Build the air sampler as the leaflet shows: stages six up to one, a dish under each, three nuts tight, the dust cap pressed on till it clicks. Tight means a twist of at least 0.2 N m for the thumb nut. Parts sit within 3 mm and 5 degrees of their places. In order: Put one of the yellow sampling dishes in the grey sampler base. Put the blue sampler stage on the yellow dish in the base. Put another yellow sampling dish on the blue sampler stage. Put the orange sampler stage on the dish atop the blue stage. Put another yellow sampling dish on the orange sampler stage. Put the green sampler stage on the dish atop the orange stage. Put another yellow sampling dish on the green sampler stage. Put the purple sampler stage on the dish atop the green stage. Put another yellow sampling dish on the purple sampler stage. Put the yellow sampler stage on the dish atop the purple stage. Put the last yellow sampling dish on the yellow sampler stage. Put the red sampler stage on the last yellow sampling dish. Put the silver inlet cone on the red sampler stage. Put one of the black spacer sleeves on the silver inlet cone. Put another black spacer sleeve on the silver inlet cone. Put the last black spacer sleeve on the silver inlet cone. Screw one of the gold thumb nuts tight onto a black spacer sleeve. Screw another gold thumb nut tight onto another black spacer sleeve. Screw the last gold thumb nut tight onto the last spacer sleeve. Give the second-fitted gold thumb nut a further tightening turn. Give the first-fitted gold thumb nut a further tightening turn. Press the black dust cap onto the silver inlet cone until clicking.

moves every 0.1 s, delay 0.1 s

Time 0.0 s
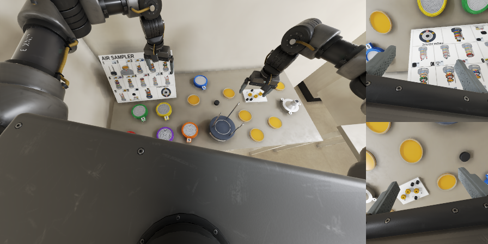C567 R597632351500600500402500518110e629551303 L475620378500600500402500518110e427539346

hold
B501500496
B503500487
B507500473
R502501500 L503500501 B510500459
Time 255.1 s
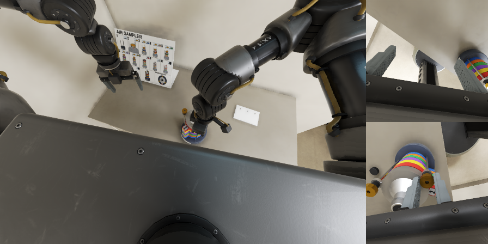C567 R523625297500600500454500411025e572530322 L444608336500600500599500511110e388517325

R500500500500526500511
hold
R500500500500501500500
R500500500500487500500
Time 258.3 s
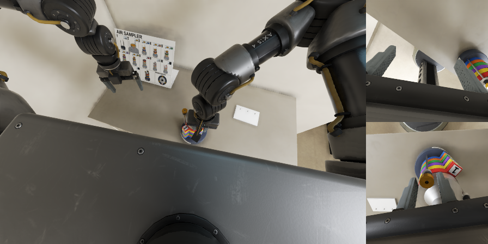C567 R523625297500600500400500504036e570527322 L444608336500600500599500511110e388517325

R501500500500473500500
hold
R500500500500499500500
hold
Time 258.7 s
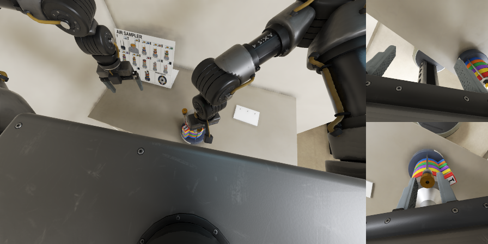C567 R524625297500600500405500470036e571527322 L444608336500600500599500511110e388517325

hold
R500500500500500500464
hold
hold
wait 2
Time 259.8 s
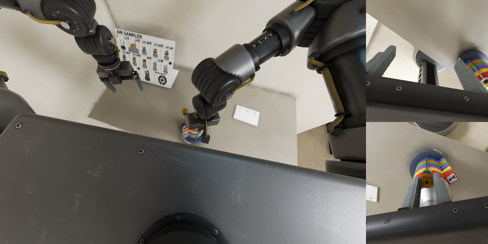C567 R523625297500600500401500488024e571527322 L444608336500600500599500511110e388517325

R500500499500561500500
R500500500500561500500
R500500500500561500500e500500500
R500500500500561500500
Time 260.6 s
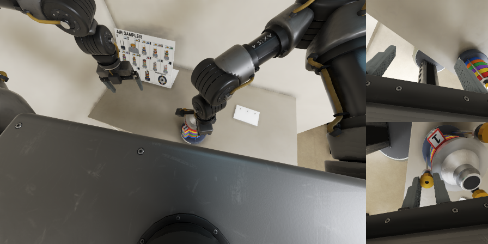C567 R523625297500600500487500599023e571528322 L444607336500600500599500511110e388517325

R500500500500561500500
R500500500500562500500
R500500500500562500500
R500500500500562500500
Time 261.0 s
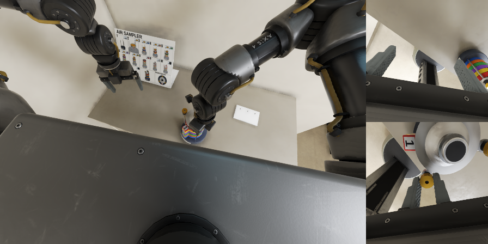C567 R523625297500600500572500569023e571528322 L444607336500600500599500511110e388517325

R500500500500562500500e500500500
R500500500500562500500
R500500500500559500500
R500500500500546500500
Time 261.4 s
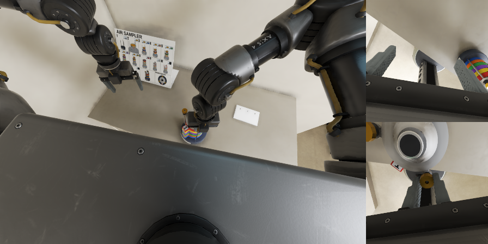C567 R523625297500600500600500494023e571529322 L444607336500600500599500511110e388517325

R500500500500532500500
R500500500500524500500
R500500500500521500500
R500500500500521500500
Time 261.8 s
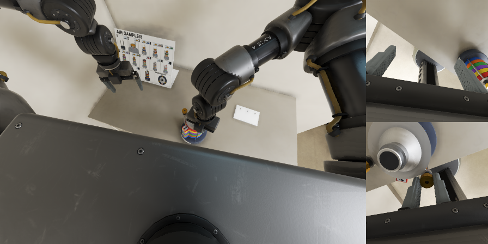C567 R523625297500600500588500452023e571529322 L444607336500600500599500511110e388517325

R500500500500521500500
R500500500500521500500e499497500
R500500500500521500500
R500500500500521500500
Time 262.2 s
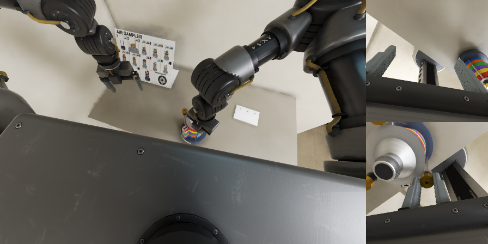C567 R523626297500600500571500430023e571530322 L444608336500600500599500511110e388517325

R501500500500521500500
R501500500500521500500
R500500500500500500500
hold
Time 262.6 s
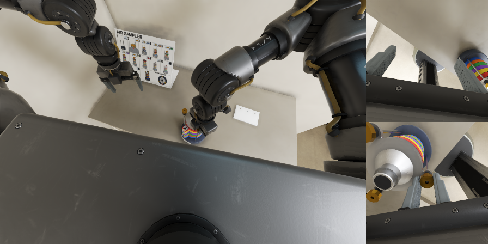C567 R523626297500600500550500414023e572530322 L444608336500600500599500511110e388517325

hold
hold
hold
R500500500500501500500
R500500500500511500500
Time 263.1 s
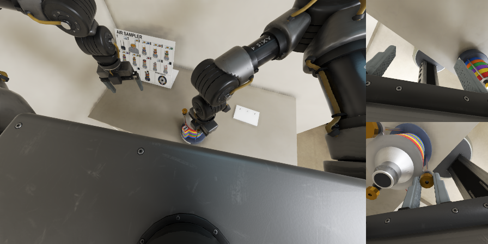C567 R523626297500600500558500418023e571530322 L444608336500600500599500511110e388517325

R500500500500521500500
R500500500500527500500
R500500500500528500500
R500500500500527500500
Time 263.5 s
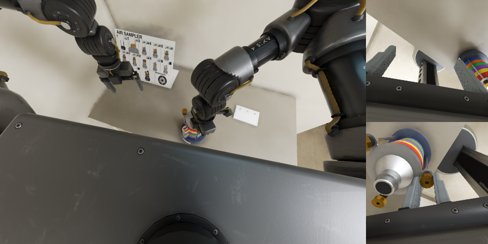C567 R523626297500600500534500406023e571530322 L444608336500600500599500511110e388517325

R500500500500525500500
R500500500500522500500
R500500500500518500500e500497500
R500500500500511500500
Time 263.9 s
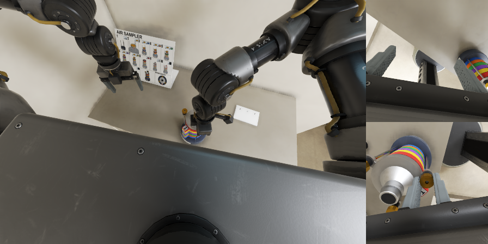C567 R523626297500600500507500400023e572531322 L444608336500600500599500511110e388517325

R500500500500505500500
hold
hold
R500500500500501500514
R500500500500501500513
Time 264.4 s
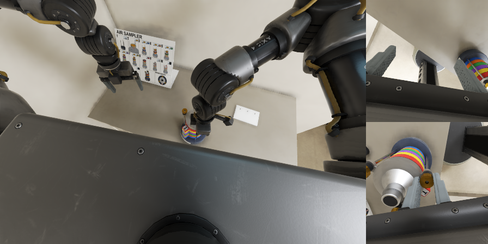C567 R523625297500600500498500400023e571530322 L444608336500600500599500511110e388517325

hold
hold
R501497500500492500500
R501491500500476500500
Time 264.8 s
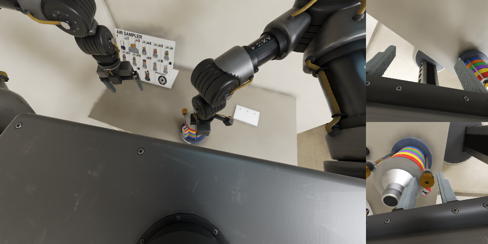C567 R523625297500600500498500400036e571530322 L444608336500600500599500511110e388517325

R500486500500463500500
R500485500500457500500
R500485500500457500500
R500485500500457500500
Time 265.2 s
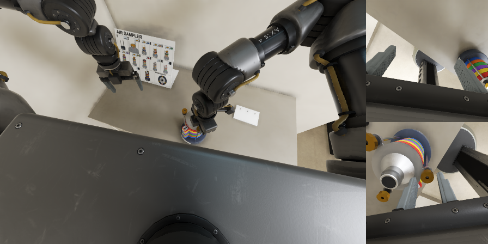C567 R523621297500600500545500411036e572526322 L444608336500600500599500511110e388517325

R498486502500457500500e500485497
R497489505500457500500e500487497
R494491508500456500500e499490498
R493495510500456500500e499495499
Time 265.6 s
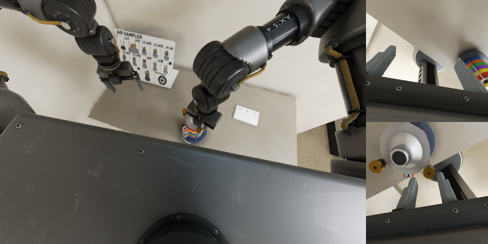C567 R523616298500600500587500451036e573521321 L444608336500600500599500511110e388517325

R491498511500457500500
R491500512500457500500
R491500512500457500500
R492500512500457501500
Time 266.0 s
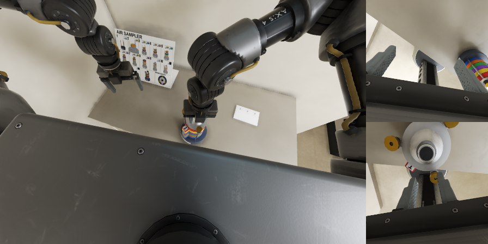C567 R520615302500600500600500500036e571520320 L444608336500600500599500511110e388517325

R492500512500456501500
R492500512500457500500e494495499
R491499512500457500500e491493498
R491499512501457500500e491492498
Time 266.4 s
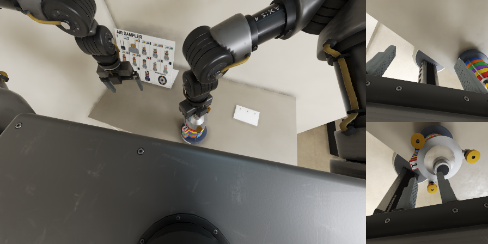C567 R516615307500600499579500562036e569519320 L444608336500600500599500511110e388517325

R491500512500456501500
R492500511500456500500
R492500512500457500500
R491500512501457500500
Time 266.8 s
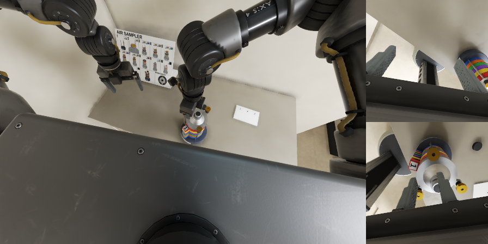C567 R512615312500600499531500595036e566517319 L444608336500600500599500511110e388517325

R491500512500457501500
R492500511500457500500
R493502511500457500500
R493506510500457500500
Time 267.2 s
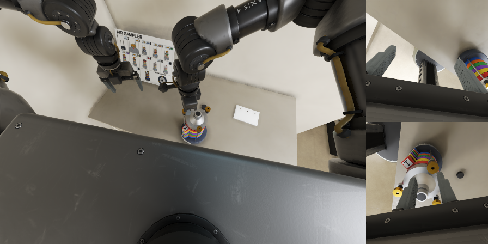C567 R509615316500600500473500596036e563516319 L444608336500600500599500511110e388517325

R495510507500457500500e489498498
R497513504500456501500e489499498
R499514501500456501500e492500499
R500514500500457500500
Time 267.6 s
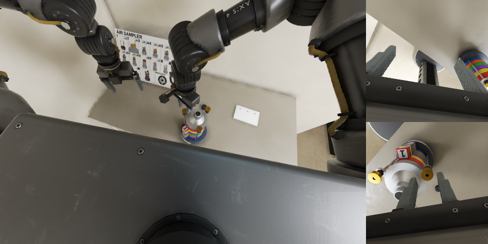C567 R507619319500600500424500565036e558515318 L444608336500600500599500511110e388517325

R501515499500457500500
R500515500500457500500
R500512500500466500500
R500506500500481500500
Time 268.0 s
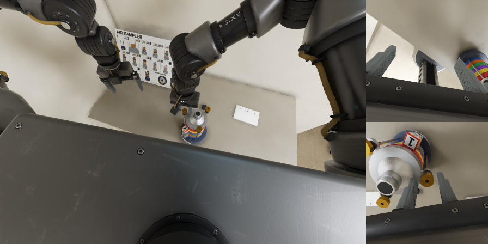C567 R507625319501600500401501512036e555516318 L444608336500600500599500511110e388517325

hold
hold
hold
R500500500500501500464
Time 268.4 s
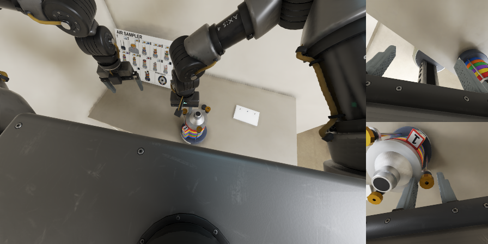C567 R507626319501600500400501503036e554516318 L444608336500600500599500511110e388517325

R500500500
hold
hold
hold
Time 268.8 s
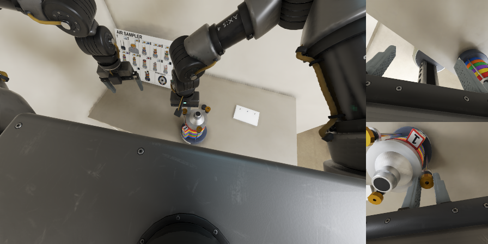C567 R507626319501600500400501503023e554516318 L444608336500600500599500511110e388517325

hold
R500500500500512501500
R500500500500534501500
R500500500500552500500
R500500500500559500500
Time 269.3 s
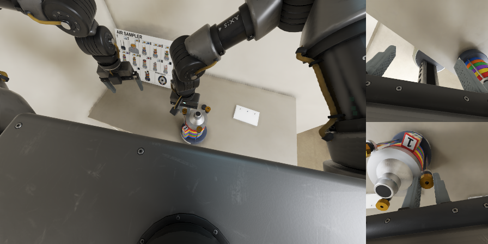C567 R507626319500600499405501531023e555517318 L444608336500600500599500511110e388517325

R500500500500560500500
R500500501500560500500
R500500501500560500500
R500500501500561500500e507510503
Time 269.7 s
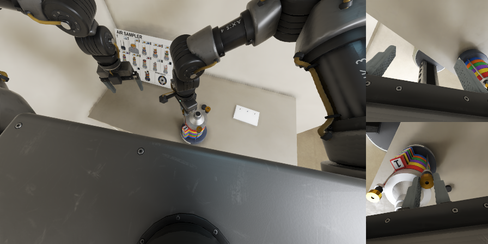C567 R507626319500600499457501590023e559523320 L444608336500600500599500511110e388517325

R501500501500561500500
R501500501500561500500
R501500501500553500500
R501500501500538500500
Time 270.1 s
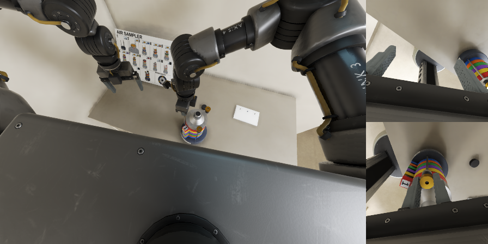C567 R507626319500600500536501593023e561528321 L444608336500600500599500511110e388517325

R501500501500527500500
R501500500500521500500
R501500500500520500500
R501500500500520500500
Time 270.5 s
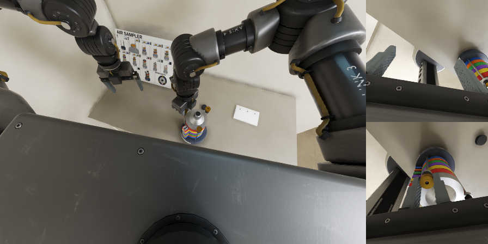C567 R507626319499600500567501574023e563531322 L444608336500600500599500511110e388517325

R501500500500521500500
R501500500500521500500
R501500500500521500500
R501500500500520500500
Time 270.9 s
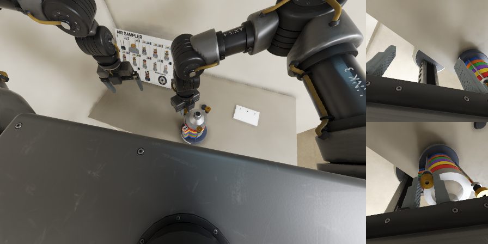C567 R507626319499600500585500553023e563532322 L444608336500600500599500511110e388517325

R501500500500520500500
R501500500500521500500e501497500
R501500500500521500500e498491499
R501500500500520500500
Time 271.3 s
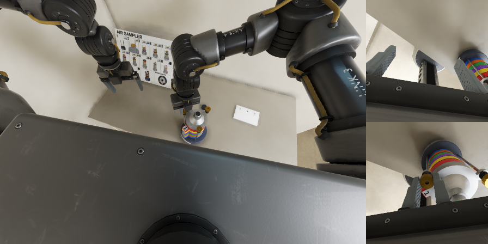C567 R507626319499600500596501527023e563533322 L444608336500600500599500511110e388517325

R501500500500520500500e501496500
R501500500500521500500
R501500500500521500500
R502500500500521500500
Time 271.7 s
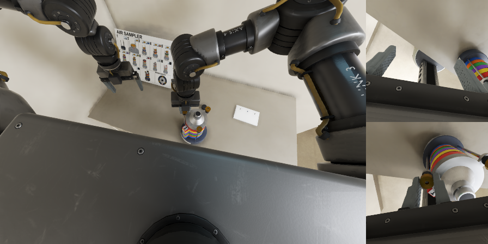C567 R507626319499600500600501501023e563532322 L444608336500600500599500511110e388517325

R502500500500520500500
R501500500500521500500e500500500
R501500500500521500500e497494499
R501500500500521500500e498491499
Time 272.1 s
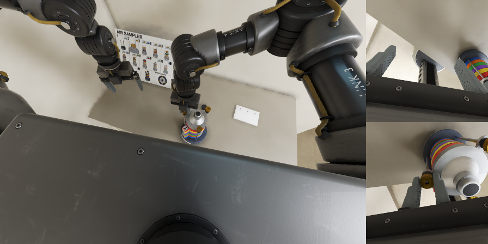C567 R507626319499600500596501474023e563533322 L444608336500600500599500511110e388517325

R501500500500520500500
R501500500500520500500
R501500500500521500500
R501500499500521500500
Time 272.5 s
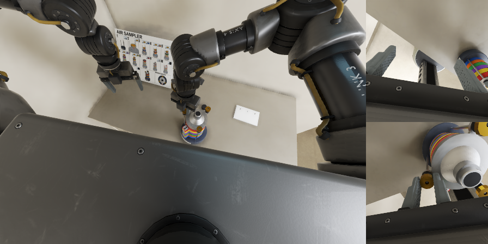C567 R507626319500600501586501449023e563531322 L444608336500600500599500511110e388517325

R501500499500521500500
R501500500500493500500
R501500500500486500500
hold
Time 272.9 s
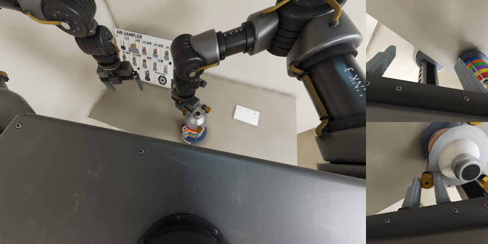C567 R507626319500600501581501442023e563533322 L444608336500600500599500511110e388517325

hold
hold
R500500500500512500500
R501500500500524500500e500501500
R501500499500532500500e497495499
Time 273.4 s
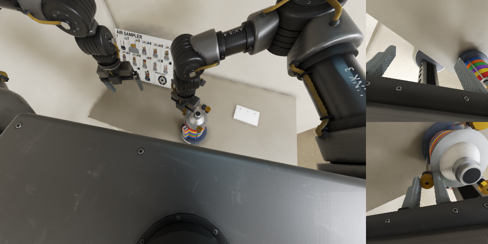C567 R507626319500600501581501441023e563533322 L444608336500600500599500511110e388517325

R501500499500532500500
R500500499500530500500e500497500
R500500499500529500500
R501500500500528500500
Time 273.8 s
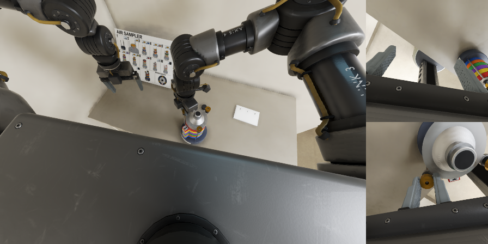C567 R507626319500600501550501414024e563532322 L444608336500600500599500511110e388517325

R501500500500525500500
R501500500500522500500e500499500
R500500499500518500500e497492499
R500500499500511500500
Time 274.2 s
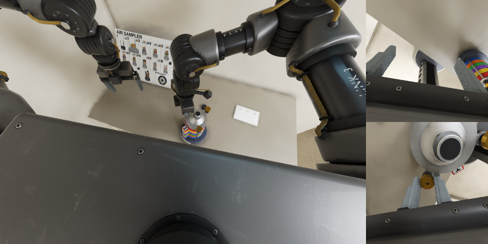C567 R507626319500600501522501402025e563533322 L444608336500600500599500511110e388517325

hold
hold
hold
R500500500500500500514
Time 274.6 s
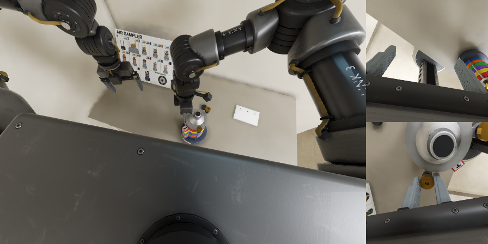C567 R507626319500600501509501400025e562531322 L444608336500600500599500511110e388517325

R500500500500500500511
hold
hold
R500499500500497500500
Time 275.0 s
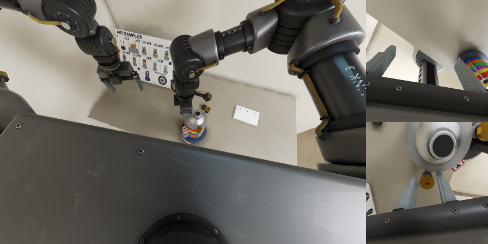C567 R507626319500600501509501400036e562531322 L444608336500600500599500511110e388517325

R500493500500484500500
R500488499500469500500e499482497
R500484499500460500500e500477496
R500484500500457500500e500478496
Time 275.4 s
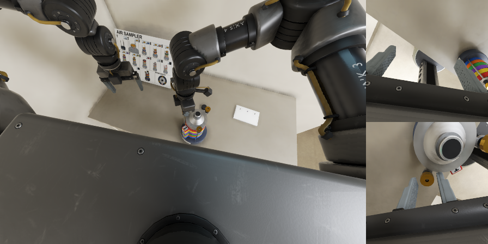C567 R507624319500600501528501404036e562528321 L444608336500600500599500511110e388517325

R501484500500458500500e501480496
R503485500500457500500e501479495
R506487500500457500500
R510490501500457500500
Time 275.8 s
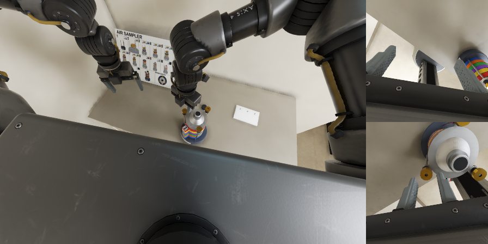C567 R508617319500600501581501441036e562519320 L444608336500600500599500511110e388517325

R514494502500458500500
R516498502500458500500
R516499502500458500500
R516500501500457500500
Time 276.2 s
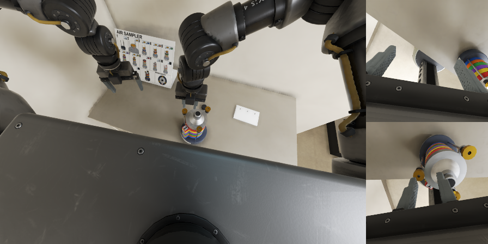C567 R513615320499600501600501495036e566514319 L444608336500600500599500511110e388517325

R516500501500457500500e511491497
R516500501500457500500e509489496
R516499501500458500500
R516499501500458500500
